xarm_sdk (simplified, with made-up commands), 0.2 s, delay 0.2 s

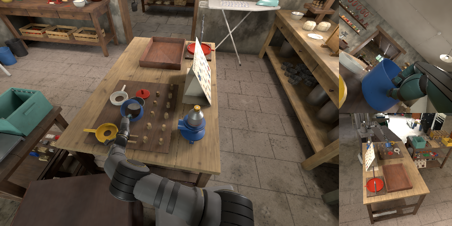R 575 320 69, 77 -13 -63, 60 -19 77, 0, tips 12 33 105, 18 46 106, 3 47 105. Base. Head -6 49. Camera 17 152 740, 66 -7 -75, -10 -99 0
arm.set_servo_cartesian([574.9, 320.3, 69.3, 129.1, -3.7, 77.2])
arm.set_gripper_position(4)
arm.move_thumb(12.3, 33.1, 105.1)
arm.move_index(18.1, 45.5, 105.8)
arm.move_middle(3.4, 46.8, 105.4)
base.move(0.0, 0.0, 0.0)
head.move(-5.8, 48.8)

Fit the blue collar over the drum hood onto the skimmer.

arm.set_servo_cartesian([581.8, 319.9, 101.9, 136.0, -2.7, 76.8])
arm.set_gripper_position(0)
arm.move_thumb(13.3, 41.1, 102.1)
arm.move_index(17.6, 40.6, 103.7)
arm.move_middle(3.4, 44.5, 104.0)
base.move(0.1, 0.1, 0.0)
